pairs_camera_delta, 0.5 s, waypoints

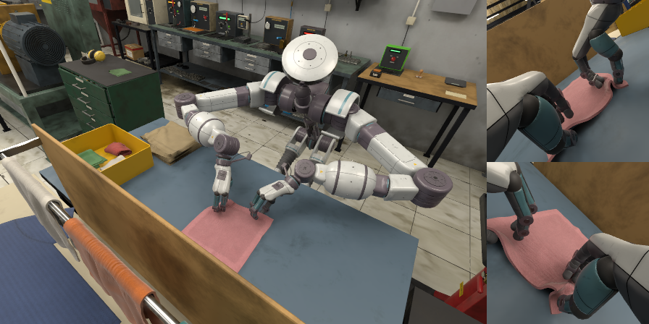R -85 178 1078, -6 81 59, -21 56 -80, 33, tips 21 30 153, 29 83 155, 6 85 154. L 62 208 1035, -39 84 38, 74 4 67, 24, tips 21 -36 153, 30 -80 154, 6 -80 154. Base. Camera 825, 5 -79 -61

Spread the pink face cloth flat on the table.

R: position x=+2 y=-1 z=+7 rotation rx=+0.7 ry=+0.0 rz=+0.0 grip=+27 thumb thumb_x=+1 thumb_y=-15 thumb_z=+0 index index_x=+0 index_y=+13 index_z=+0 middle middle_x=+0 middle_y=+13 middle_z=+1 | L: position x=+18 y=-12 z=+12 rotation rx=+2.8 ry=+2.9 rz=-3.5 grip=+1 thumb thumb_x=+0 thumb_y=+0 thumb_z=+0 index index_x=+0 index_y=+0 index_z=+0 middle middle_x=+0 middle_y=+0 middle_z=+0 | base forward=+0 left=+0 turn_left=+0.0
